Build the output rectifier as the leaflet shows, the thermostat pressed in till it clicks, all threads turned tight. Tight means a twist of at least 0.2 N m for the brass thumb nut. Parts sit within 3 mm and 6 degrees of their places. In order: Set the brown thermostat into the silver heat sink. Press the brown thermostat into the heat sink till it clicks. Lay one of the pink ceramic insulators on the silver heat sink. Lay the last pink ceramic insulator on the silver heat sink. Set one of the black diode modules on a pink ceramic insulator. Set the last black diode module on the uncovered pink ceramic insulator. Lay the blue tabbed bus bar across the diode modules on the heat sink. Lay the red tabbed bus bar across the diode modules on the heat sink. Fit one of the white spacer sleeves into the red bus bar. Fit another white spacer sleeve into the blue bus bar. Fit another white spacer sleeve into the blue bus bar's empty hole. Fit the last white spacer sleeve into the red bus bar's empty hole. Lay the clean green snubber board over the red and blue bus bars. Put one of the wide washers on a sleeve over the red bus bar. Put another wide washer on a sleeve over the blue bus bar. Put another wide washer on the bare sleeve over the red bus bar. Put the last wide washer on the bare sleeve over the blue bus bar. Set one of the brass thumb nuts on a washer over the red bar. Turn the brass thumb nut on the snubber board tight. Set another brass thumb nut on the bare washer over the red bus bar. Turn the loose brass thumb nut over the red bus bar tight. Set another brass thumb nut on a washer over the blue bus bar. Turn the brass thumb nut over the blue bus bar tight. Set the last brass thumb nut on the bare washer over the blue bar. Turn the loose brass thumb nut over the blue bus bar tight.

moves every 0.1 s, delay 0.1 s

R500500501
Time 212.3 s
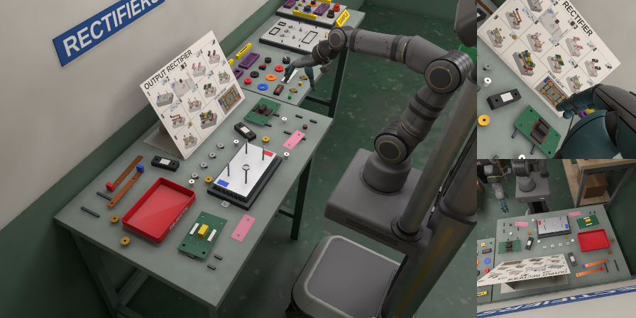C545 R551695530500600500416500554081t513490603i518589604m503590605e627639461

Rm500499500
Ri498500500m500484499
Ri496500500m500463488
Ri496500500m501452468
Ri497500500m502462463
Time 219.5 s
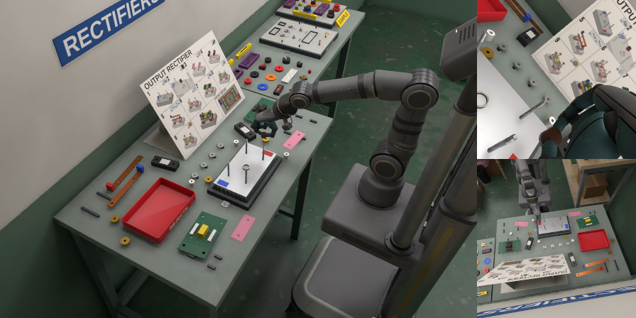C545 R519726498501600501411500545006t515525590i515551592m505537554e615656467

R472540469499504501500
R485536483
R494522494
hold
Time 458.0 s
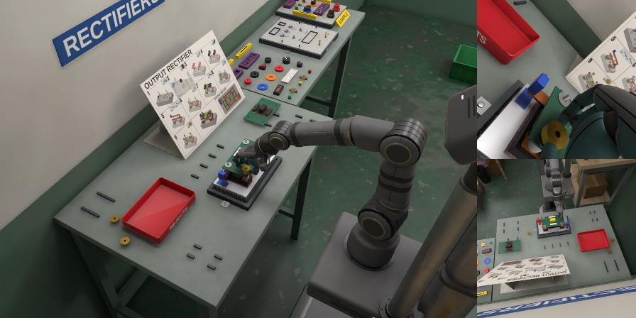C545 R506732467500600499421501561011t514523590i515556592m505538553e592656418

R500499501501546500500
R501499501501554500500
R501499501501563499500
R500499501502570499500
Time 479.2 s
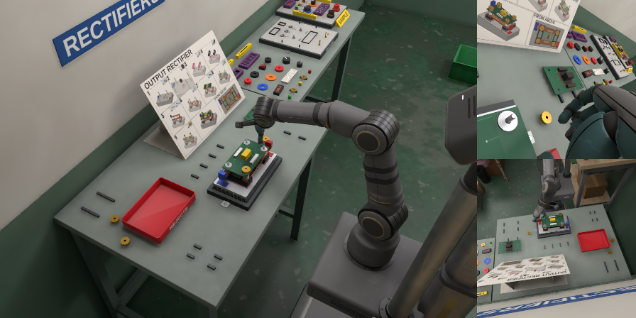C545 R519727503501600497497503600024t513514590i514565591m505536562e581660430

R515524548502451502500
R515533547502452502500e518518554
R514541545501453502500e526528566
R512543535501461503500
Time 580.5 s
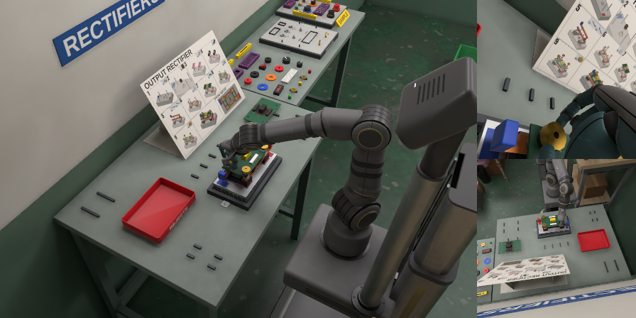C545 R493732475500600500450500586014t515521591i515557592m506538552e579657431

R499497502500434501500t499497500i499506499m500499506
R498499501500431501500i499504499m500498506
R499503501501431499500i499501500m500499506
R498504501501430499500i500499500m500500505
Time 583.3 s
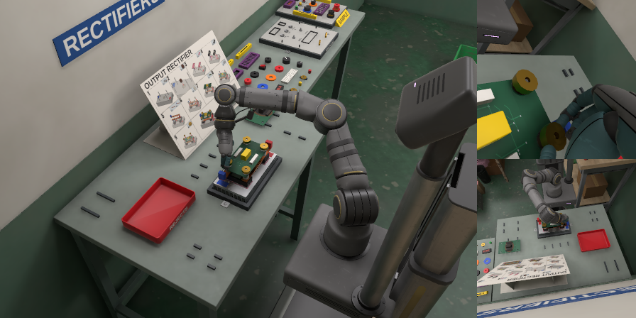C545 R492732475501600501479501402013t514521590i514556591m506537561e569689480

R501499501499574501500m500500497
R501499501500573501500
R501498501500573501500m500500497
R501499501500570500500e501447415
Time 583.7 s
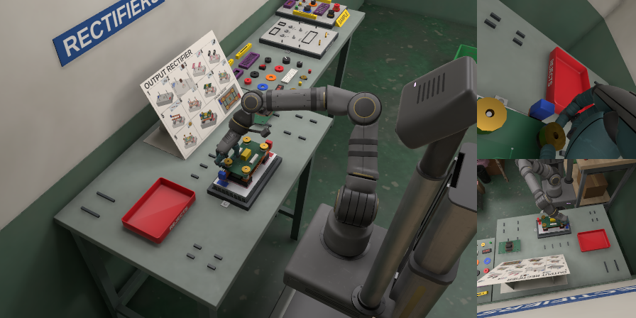C545 R492732475501600500412501453012t514521591i515555592m506537557e588674469

R501499501500567501500e487458413
R501500500500563500500i501489494m500500498e480472425
R501501500499560500500
R501502500499558500500
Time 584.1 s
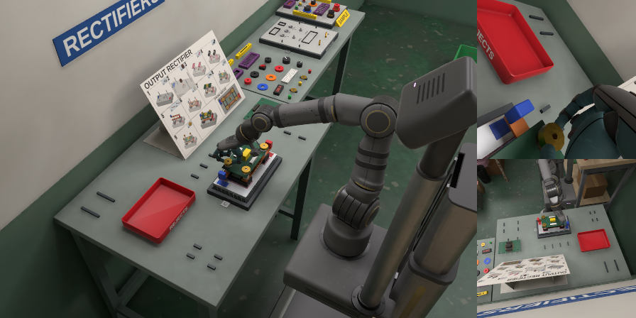C545 R492731475500600500405500531012t514522591i515555592m506537555e586659441

R501502499500559500500t500508496i502490495m500501499
R501502499500562500500
R501502499501566500500e456503476
R501500500501570500500
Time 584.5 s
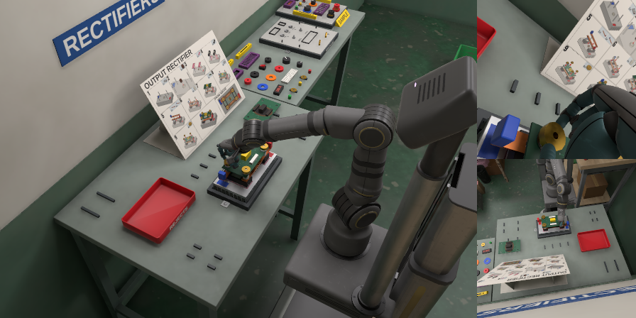C545 R493732475500600498447502585012t514522591i514556591m506537553e577656430

R500499499502572500500
R500499499502574500500e426528458
R500499499501574500500
R500500499500574500500e431541491
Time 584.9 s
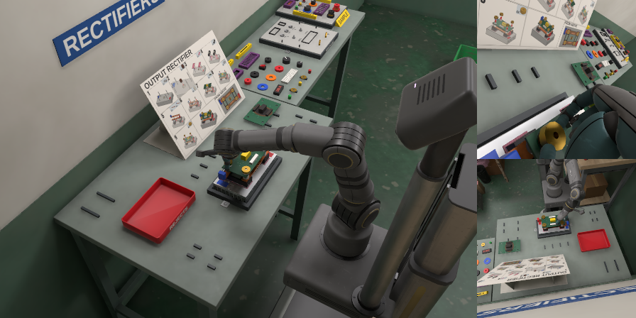C545 R493732475499600499517501599012t514522591i515555592m506538553e556661417

R499500499499573500500
R499500499499573501500
R499500499499573502500
R499500499499571502500
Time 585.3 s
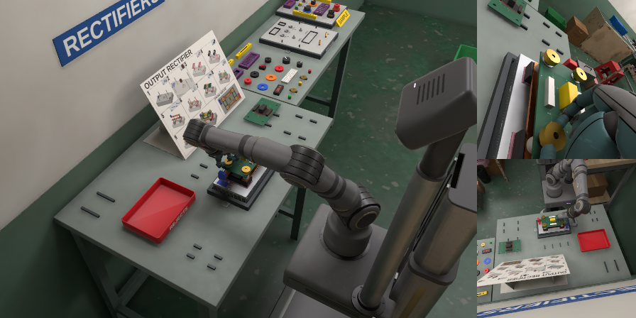C545 R493732474498600501591501541012t514522591i514555592m506538553e534675417

R499500500499553501500e483520531
hold
R500500500499511501500
hold
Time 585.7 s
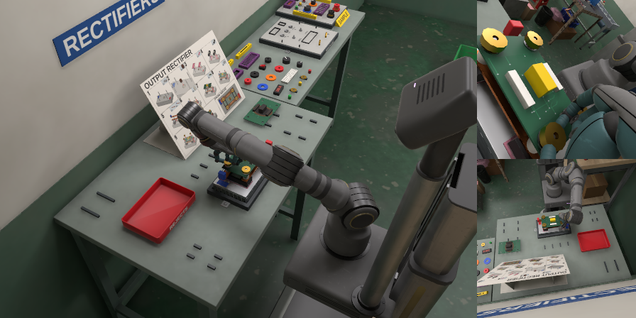C545 R492732474498600502597503475012t514522591i514555592m506538553e527684426

hold
R500500501500500500500
hold
hold
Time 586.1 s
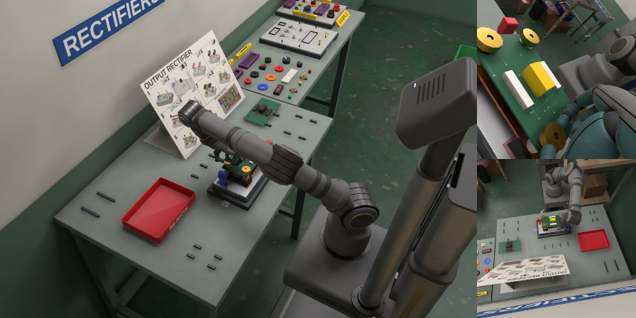C545 R492732474497600502596503472012t514522591i514555591m506538553e527684427

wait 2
R500500501500497500500t500504498i501495498
R500500500499493500500t500499500i500499500
R500499500499482500500i500501500
R500498500499469500500t500498500i500502500
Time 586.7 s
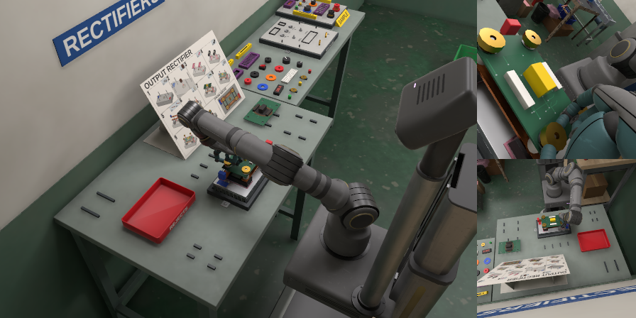C545 R492732474498600501597503476013t514521591i514556592m506538553e526684427

R501497500500453499500t500497500i500503500e516481474
R501497500500441498500t499496500i499504500
R501497501501433498500t499496500i499505500m500499504e537466470
R501498501501430498500t500498500m500499506
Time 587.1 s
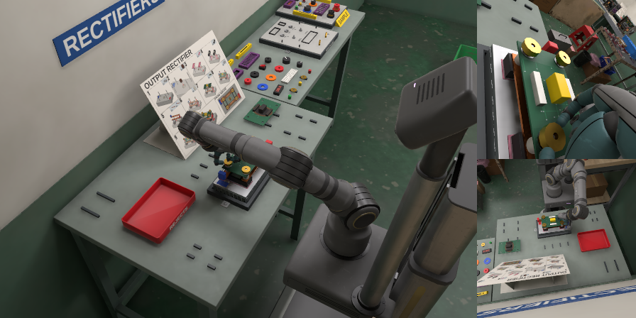C545 R493732474498600500595502531018t514518591i514559592m506538553e531679419

R500498501501429498500m500499506e557459488
R500499501500430499500m499500505
R500499501500430499500m499500504
R500500502500430500500
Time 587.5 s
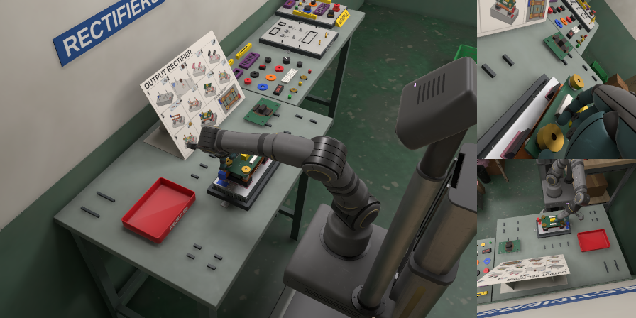C545 R493731475500600500541500591021t514516591i514562592m505536560e548665414

R499501501500430500500
R498502501499430500500e569489560
R498501501499430500500
R498499501500431501500
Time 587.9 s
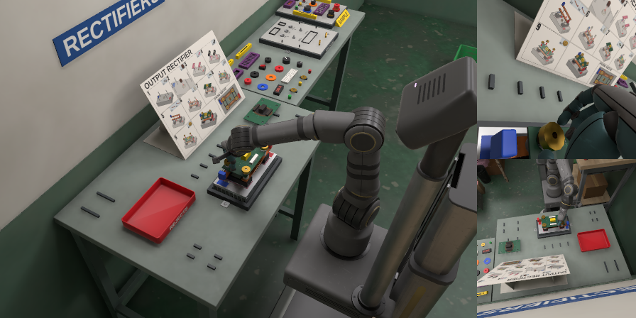C545 R493732475502600499460501592021t514516591i514563592m505536562e572657428

R499497501500431501500
R499499501500431501500
R499501502500430501500
R499502501500430500500
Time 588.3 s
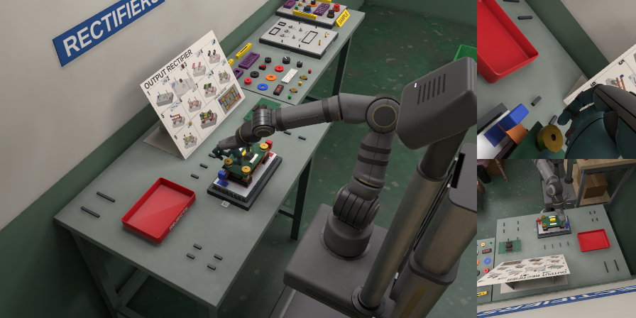C545 R492731475501600501406500533021t514516591i514563592m505536562e591664452

R498502501500430500500
R498502500500430500500
R499502499499430500500
R499501499499430500500
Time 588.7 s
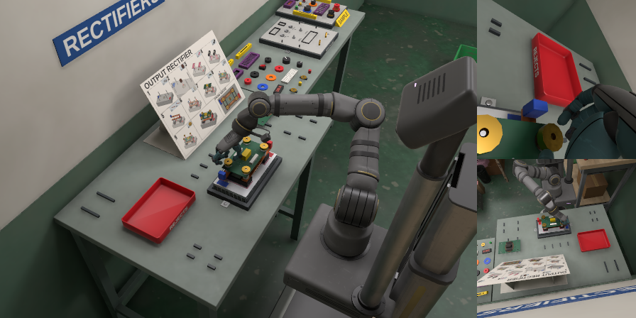C545 R492731475500600501412501453021t514516591i514563592m505536562e592689480

R500501499500430500500e437534514
R500501499500430500500
R501502499501430500500
R500501499501434500500e440495483
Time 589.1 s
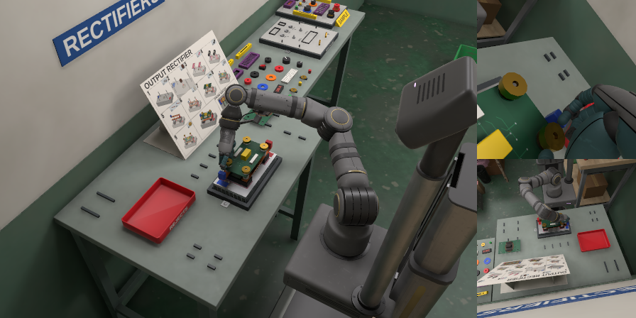C545 R492732475500600500475500403021t514516591i514563592m505536562e573703487

R500500499501453500500
R500498500501475500500
hold
R501499501
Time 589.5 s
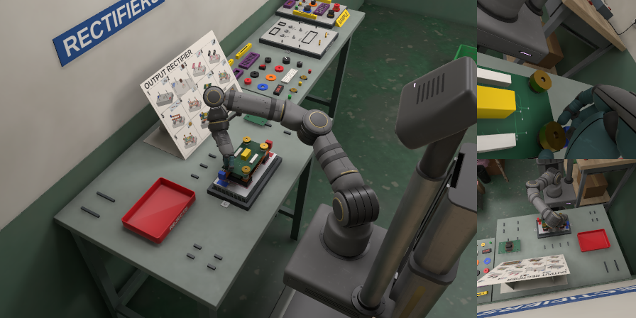C545 R492732474499600500526500403021t514516591i514563592m505536562e557702483

hold
Rt500503500i500497500
Rt501505500i501495500
R500499500501501500500i501495500e503493498
Ri501495500e503490497
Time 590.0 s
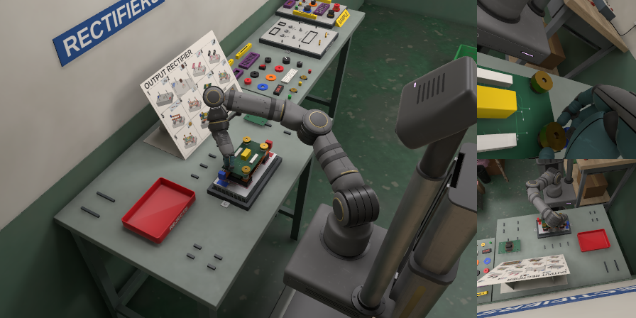C545 R492732474499600501526501404016t514519591i514559592m505536562e557702482

R500499500500504500500t499497500i500495500
R500499500499512500500i500495500
R500499501499523500500t500501499i500498499
R500500502499540499500t500506498i501495497m500500498
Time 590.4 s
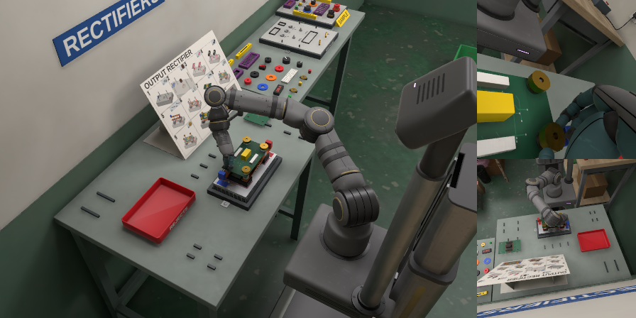C545 R492732474499600501522501402016t514518591i514556592m505536562e558699482

R500500502499555499500t501509498i502493496m501500497
R500500502499566500500t501508497i502492496
R501499502500570500500t501509498i501491497m500500497e565471491
R501499502500571500500m500500497
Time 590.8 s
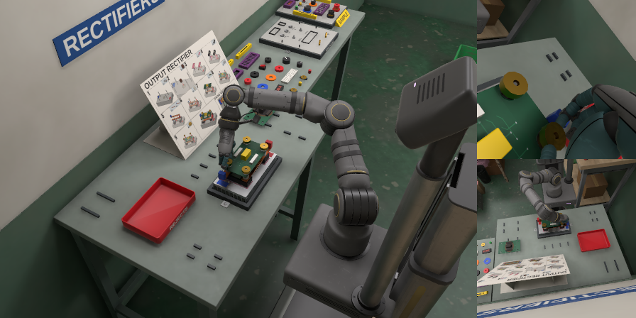C545 R492732475501600501457501410012t514521590i515555591m506536559e573694484

R501499501500571500500i501490496
R501499501500571501500m500500497
R501499501500571501500
R501498501500570501500
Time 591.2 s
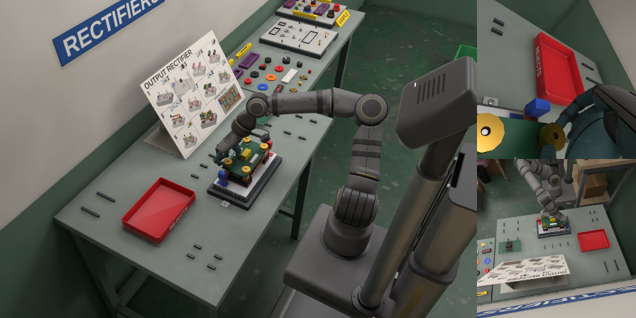C545 R492732475501600501404502472011t514522591i514555592m505536556e591679473

R502498501500570501500m500500498e479444400
R502500500500568501500
R502503500499567500500
R501505499499566500500
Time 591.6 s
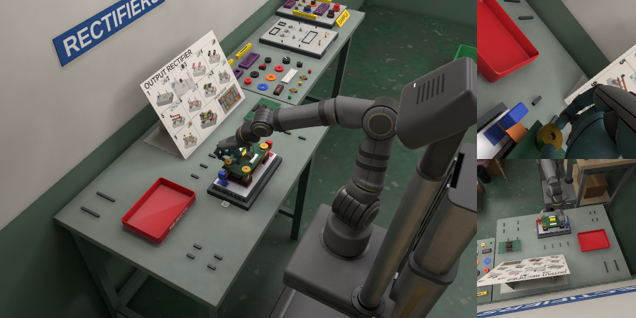C545 R492731475501600500409501542011t514522591i514555592m505537554e587659442

R501505500500568500500m500501499
R501504500501570500500e450502468
R501503500501571500500e439509460
R500502499502571500500
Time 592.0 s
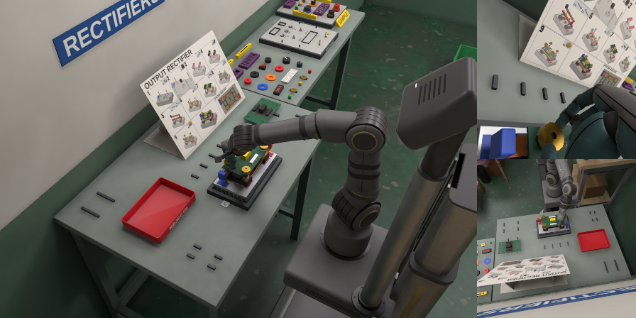C545 R493732475500600498477502597012t514522590i515555591m505537553e573657428

R500502499502571500500e429527459
R500502499501571500500
R500502499500571500500e434539491
R500502499499571500500
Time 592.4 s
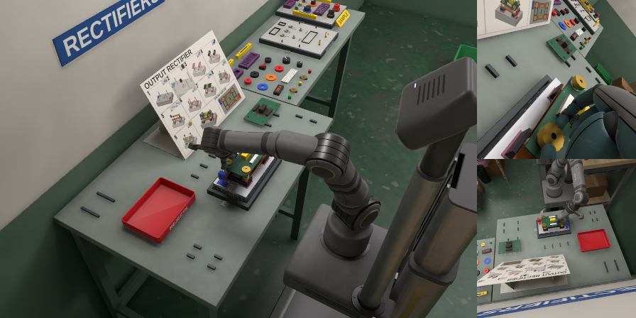C545 R493731475499600500548501588012t514522591i515555592m505537553e550664415

R499502499499570501500
R499503500499570501500
R499503500499569502500
R499502500499552501500
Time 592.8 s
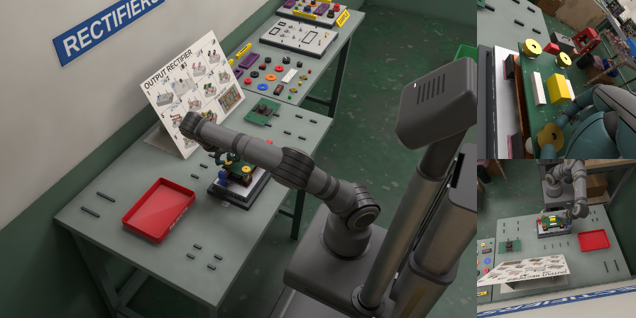C545 R493731474497600501599503513012t514522591i515555592m505537553e532678418

hold
hold
hold
hold
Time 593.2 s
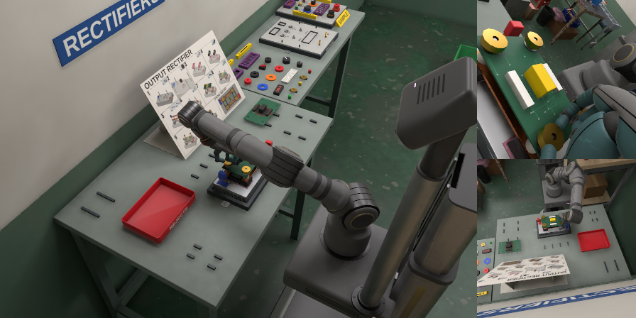C545 R492731474497600501598504479012t513522591i515555591m505537553e527684425

R500500501
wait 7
R500501501500499500500t501507497i501492497
R500502500500495500500t501503499i501497499
R500502500500483499500t500499500i500501500
R501501500500469499500
R501500501500453498500t499497500i499502500e516483474
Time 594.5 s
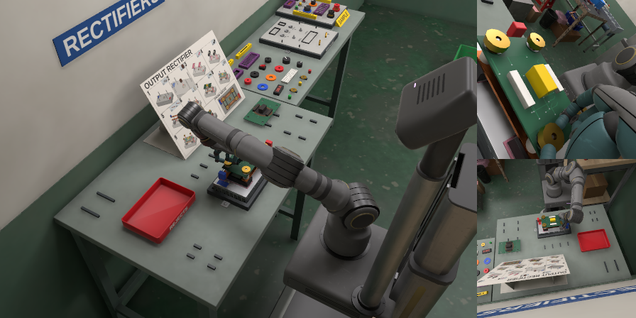C545 R492731474497600502598504481012t514522591i515555592m505537553e527683424

R501498501500442497500t499497500i500502500
R501498501501435497500t498494501i499506500m500500501e537467471
R501498500501432498500t499495500i499506500m500499505
R501498501500430499500t500498500i499504500m500498506e558459489
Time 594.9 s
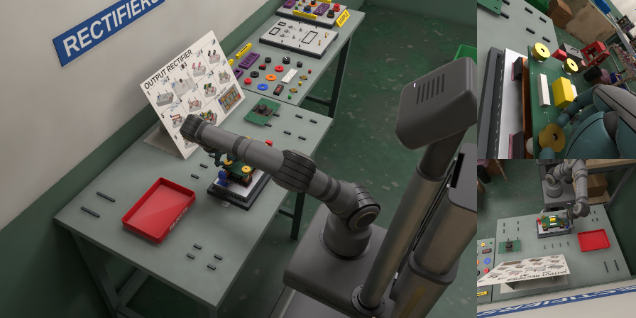C545 R493732475499600500590501544018t513518591i514558592m505537553e534676415

R500499501500430499500t501501499m500499506
R500499502500431499500m500500505e569462523
R499500501501432499500
R499501501500432500500
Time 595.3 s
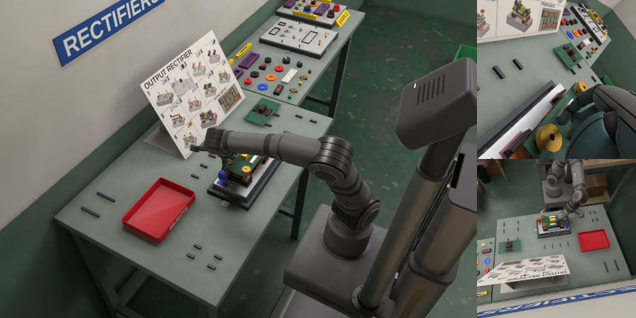C545 R493731475500600500539500592021t513516591i513562592m505536559e554663413

R498502500500431500500e573491574
R498502500499431500500m500500501
R498500501500432501500
R499498502500432501500
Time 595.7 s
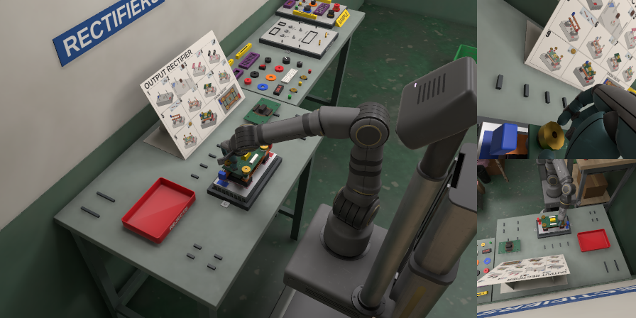C545 R493732475501600500450501587020t514516591i513562592m505536562e579657436

R499499502500432501500
R499500502500432501500
R499502501500432500500
R499502500500432500500
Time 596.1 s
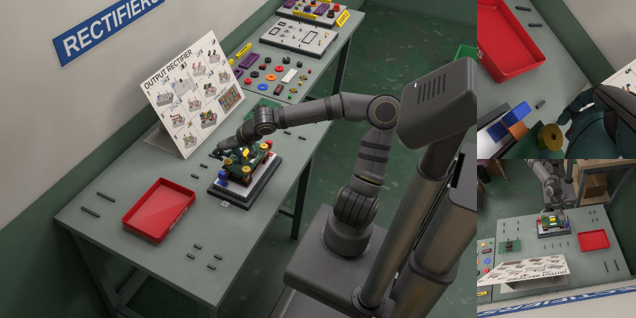C545 R492731475500600501403500524020t513517591i513562592m505536562e596673465

R498501500500431500500
R498501499499431500500
R499501499499431500500e445544524
R500501499500431500500
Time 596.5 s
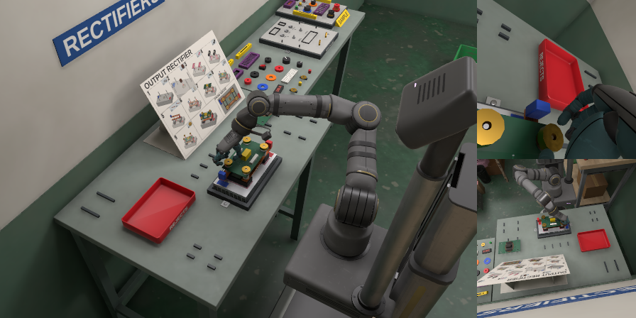C545 R492731475500600500416500446020t514517590i513562592m505536562e589697484

R500501499500431500500
R500502499501431500500
R500502499501435500500e440495484
R500501499501455500500
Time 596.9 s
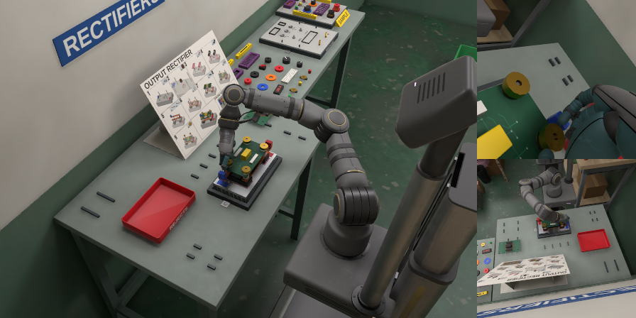C545 R492732475500600500471500404020t514517590i513562592m505536562e568705487

R501498500501476500500
hold
hold
hold
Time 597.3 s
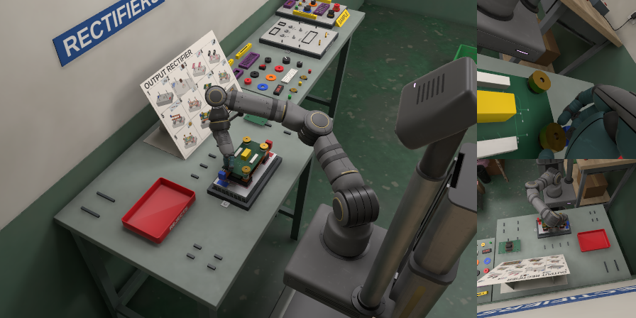C545 R492732474499600500522500402020t514517590i513562592m505536562e558703483

R499500500501501500500t500503500i500497500
Rt501505500i501495500e501494499
R499500500501502500500i501495500
R500500500500504500500i501495500e504491499
